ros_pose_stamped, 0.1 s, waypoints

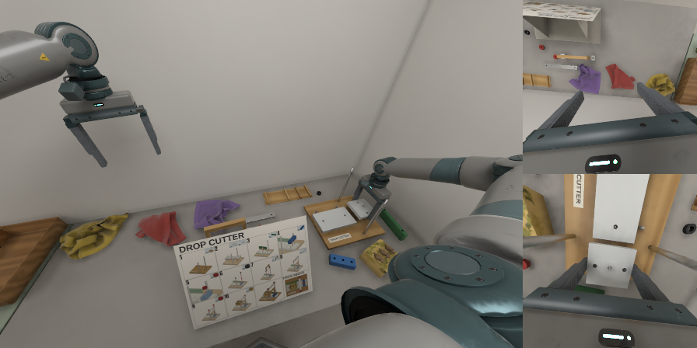R 388 -736 889, 0 0 -100, 98 -22 0, 100. L 682 99 1285, 0 0 -100, 0 100 0, 128. Base. Camera 131 -42 1571, 68 -35 -64, -46 -89 0
right_pose: {position: {x: 0.3878, y: -0.7356, z: 0.8886}, orientation: {x: 0.780, y: 0.626, z: 0.001, w: 0.002}}
right_gripper: {position: 0.0997}
left_pose: {position: {x: 0.6821, y: 0.0994, z: 1.2848}, orientation: {x: 0.000, y: -1.000, z: -0.001, w: 0.001}}
left_gripper: {position: 0.1280}
base: {forward: 0.0000, left: 0.0000, turn_left: 0.000}

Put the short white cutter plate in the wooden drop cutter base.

right_pose: {position: {x: 0.3875, y: -0.7347, z: 0.8758}, orientation: {x: 0.780, y: 0.626, z: 0.001, w: 0.001}}
right_gripper: {position: 0.0856}
left_pose: {position: {x: 0.6821, y: 0.0989, z: 1.2850}, orientation: {x: 0.000, y: -1.000, z: 0.000, w: 0.001}}
base: {forward: -0.0006, left: 0.0002, turn_left: 0.000}
